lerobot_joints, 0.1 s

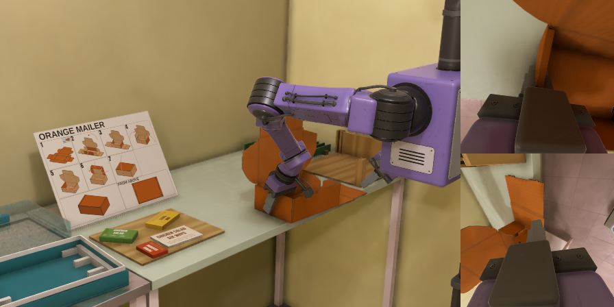R joints 70 77 61 139 -19 66 -19, 394 -237 881, 67 6 -74, -73 -13 -67, 0. L joints 95 19 49 96 42 55 -101, 536 74 844, 43 -3 -90, -7 -100 0, 13. Torso joints 827. Base. Camera -596 1466 1554, 65 -70 -29, -73 -69 1
{"right_j1.pos": 69.8, "right_j2.pos": 77.4, "right_j3.pos": 61.5, "right_j4.pos": 138.8, "right_j5.pos": -18.6, "right_j6.pos": 65.9, "right_j7.pos": -18.9, "right_grip.pos": 0, "left_j1.pos": 94.6, "left_j2.pos": 19.2, "left_j3.pos": 48.9, "left_j4.pos": 95.9, "left_j5.pos": 42.4, "left_j6.pos": 54.6, "left_j7.pos": -100.8, "left_grip.pos": 14, "t1.pos": 826.9, "forward.pos": 0.0, "left.pos": 0.0, "turn_left.pos": 0.0}

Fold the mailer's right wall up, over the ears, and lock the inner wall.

{"right_j1.pos": 57.3, "right_j2.pos": 74.1, "right_j3.pos": 58.9, "right_j4.pos": 135.8, "right_j5.pos": -51.7, "right_j6.pos": 83.5, "right_j7.pos": -0.3, "right_grip.pos": 0, "left_j1.pos": 93.8, "left_j2.pos": 19.0, "left_j3.pos": 48.5, "left_j4.pos": 95.8, "left_j5.pos": 39.2, "left_j6.pos": 54.6, "left_j7.pos": -98.1, "left_grip.pos": 9, "t1.pos": 825.4, "forward.pos": 0.0, "left.pos": 0.0, "turn_left.pos": 0.0}
